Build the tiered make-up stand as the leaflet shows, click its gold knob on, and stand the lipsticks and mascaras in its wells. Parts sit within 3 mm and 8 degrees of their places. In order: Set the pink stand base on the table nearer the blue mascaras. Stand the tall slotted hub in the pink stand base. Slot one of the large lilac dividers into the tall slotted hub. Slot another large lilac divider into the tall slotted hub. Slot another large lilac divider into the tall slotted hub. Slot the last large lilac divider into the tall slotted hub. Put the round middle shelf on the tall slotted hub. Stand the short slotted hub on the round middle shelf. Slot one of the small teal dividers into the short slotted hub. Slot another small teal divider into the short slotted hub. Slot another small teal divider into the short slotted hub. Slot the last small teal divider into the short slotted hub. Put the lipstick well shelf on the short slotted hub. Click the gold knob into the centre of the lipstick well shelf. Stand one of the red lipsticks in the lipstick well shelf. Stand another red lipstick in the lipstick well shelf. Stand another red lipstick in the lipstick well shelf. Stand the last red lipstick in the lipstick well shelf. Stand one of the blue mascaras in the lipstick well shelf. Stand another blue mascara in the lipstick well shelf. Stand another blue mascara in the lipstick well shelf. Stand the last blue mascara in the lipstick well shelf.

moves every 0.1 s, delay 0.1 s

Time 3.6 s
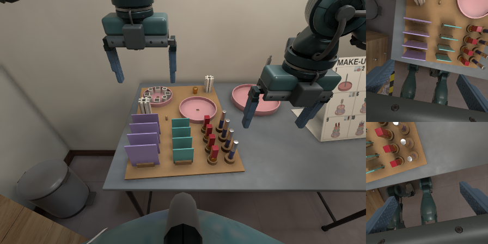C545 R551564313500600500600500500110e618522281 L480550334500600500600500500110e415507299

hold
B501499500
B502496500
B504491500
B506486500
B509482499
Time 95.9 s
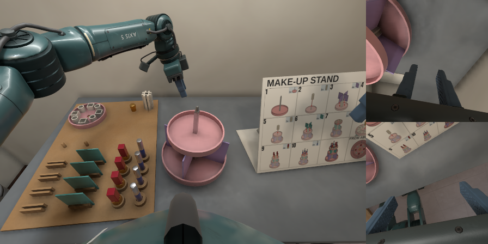C545 R589546297500600500599500484110e634525248 L501585372531595503491500600034e439529311

L484501511501482497500
L483501511501482497500
L483501512501481498500
L483500512501481498504
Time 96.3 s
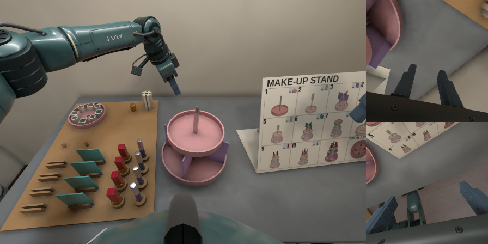C545 R589546297500600500599500484110e634525248 L493585377532594512464500593038e432528310

L484500512501481497500
L483501512502482498500
L483502512502482498500
L483501511502481498504
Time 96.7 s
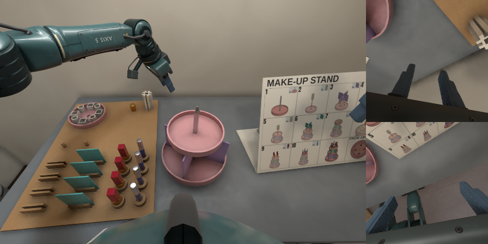C545 R589546297500600500599500484110e634525248 L487586382531593522442500582042e427527309

L482501511502481498500
L482500512502481498500
L482501512502481498500
L482501512502481499504e498492498
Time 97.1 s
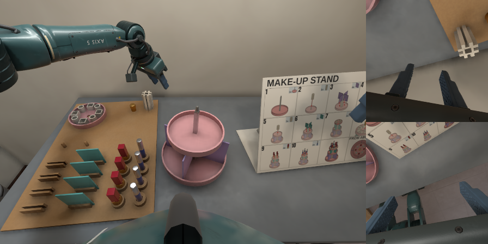C545 R589546297500600500599500484110e634525248 L479586387525591534420500560046e423526308

L482501511502482499500
L482500511502482499500
L481502511502481499500
L481502511503481500504
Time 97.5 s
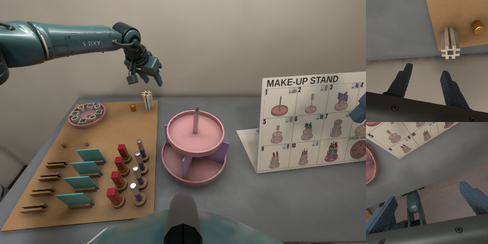C545 R589547297500600500599500484110e634525248 L471587392516589542407500536050e422523307

L482501511503481500500
L483506511503482499500
L484516509502484499500
L488522506501488500500
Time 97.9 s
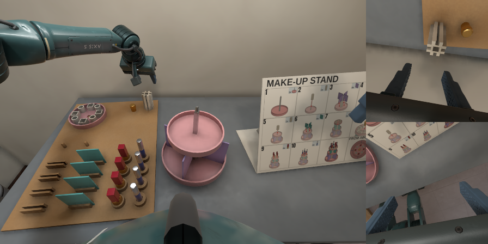C545 R589547297500600500599500484110e634525248 L464588396506587548401500512054e423522307

L494521503
L498515501
L499507501
hold
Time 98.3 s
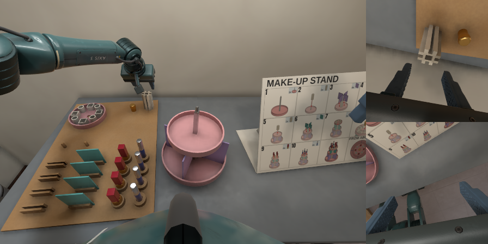C545 R589547297500600500599500484110e634525248 L461596398501587549400500502054e425526308

hold
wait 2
L501508499
L501517499
L501524500
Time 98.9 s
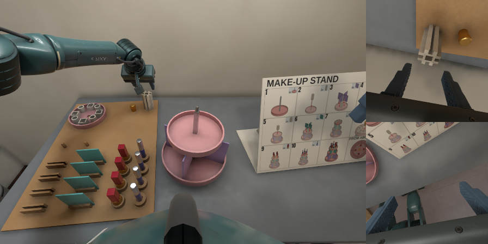C545 R589547297500600500599500484110e634525248 L461597398501587549400500502054e425527308

L500523501
L500520500
L500514500
L500507500
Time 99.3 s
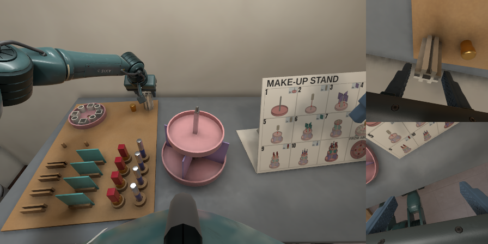C545 R589547297500600500599500484110e634525248 L461607398501587549400500502054e426532309

hold
L500500500500499500500
L500500500500499500460
L500500500500500500460
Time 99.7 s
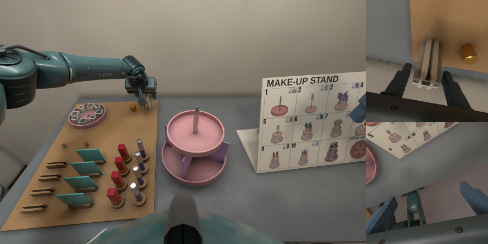C545 R589547297500600500599500484110e634525248 L461609398501587549400500501054e427533310

L500500500500500500460
L500500500500500500460
L500500500500500500490
L500500500500500500490
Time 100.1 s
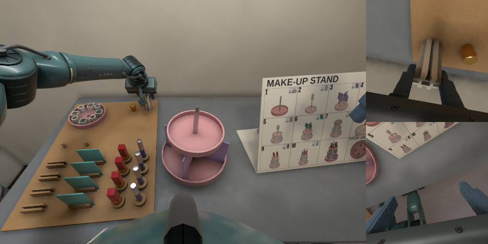C545 R589547297500600500599500484110e634525248 L461609398500587549400500501040e427533310

L500500500500500500490
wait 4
L500490500
L500479499
L501468499
L502464497500501500500e496477496
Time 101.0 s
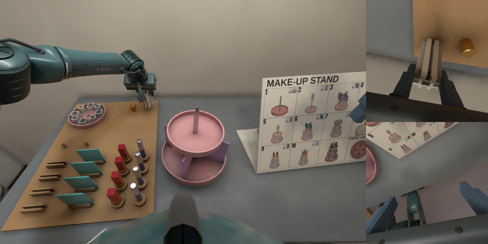C545 R589547297500600500599500484110e634525248 L461603398500587550400500501040e426531309

L505460494
L507460489500501500500
L513461483500503500500
L518463477500504500500
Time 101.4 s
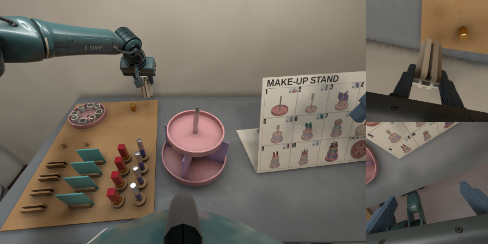C545 R589546297500600500599500484110e634525248 L464586394501587550400500503040e423520307

L522468471499504500500
L526472465499505500500
L529476461500506500500
L530477460500507500500e499475488
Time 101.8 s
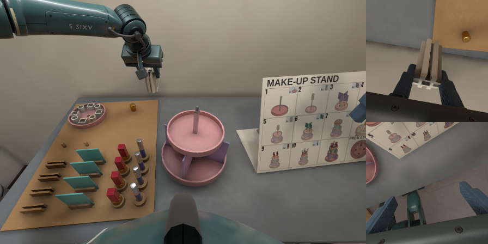C545 R589546297500600500599500484110e634525248 L474573381505587550401500510040e420509302

L531478460499507500500e502476488
L531479460499507500500
L531479459500506500500
L530478459500506500500
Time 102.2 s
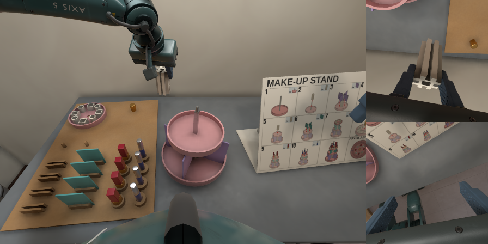C545 R589546297500600500599500484110e634525248 L486564364509587549402500520040e420499297

L531477459499507500500
L531478459499507500500
L531479459500506500500
L529479461500506500500e513482489
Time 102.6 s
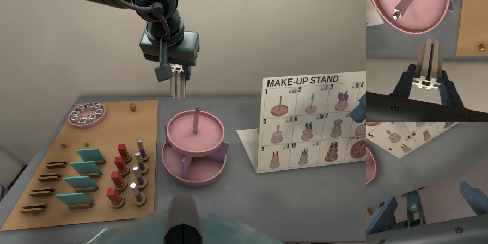C545 R589546297500600500599500484110e634525248 L499554347514587548404500529040e423492293

L525482466499506500500
L520488473499504500500
L513498483500503499500
L507506492
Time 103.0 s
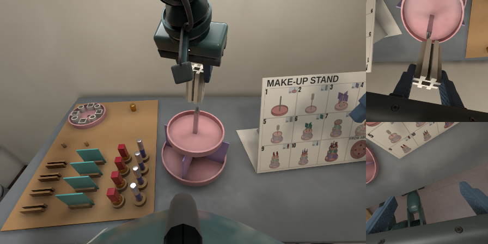C545 R589546297500600500599500484110e634525248 L510547333517587546406500535040e428485289

L502507498
hold
hold
hold
L500500500
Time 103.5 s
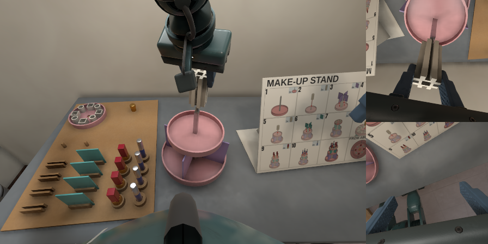C545 R589546297500600500599500484110e634525248 L510550332518587546407500536040e429485289

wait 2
L500504500500500501500
L500509500
L500512500
L499512501
L499511500
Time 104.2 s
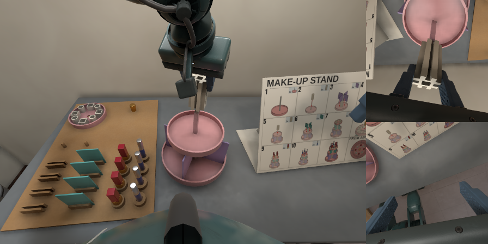C545 R589546297500600500599500484110e634525248 L510553332518587546407499536040e430486290

L500510500
L500509500
L500507500
L500505500
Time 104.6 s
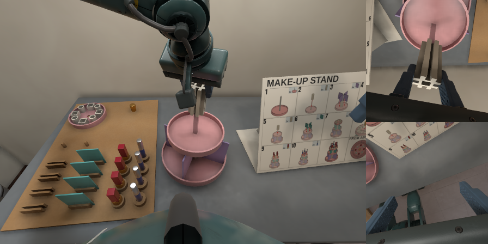C545 R589546297500600500599500484110e634525248 L510557332518587546407500536040e430487291

L500505500
hold
hold
hold
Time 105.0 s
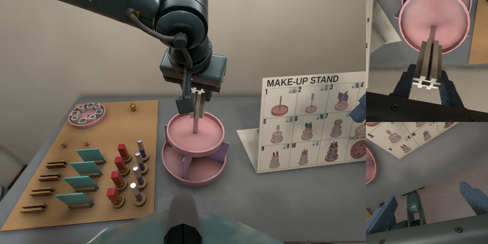C545 R589546297500600500599500484110e634525248 L510559332518587546407500536040e431488292

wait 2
L500506500500499500500
L500512500
L500520500e505503504
L500525499e507505505
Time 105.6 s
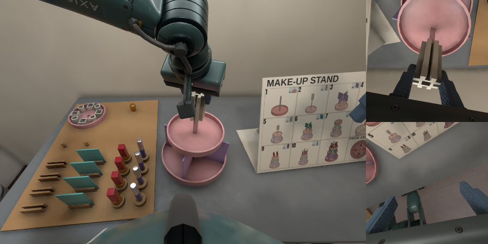C545 R589546297500600500599500484110e634525248 L510562332517587547407500536040e431489293

L500527499e507507507
L500525500e506508507
L500520500e505507506
L500515500e504505504
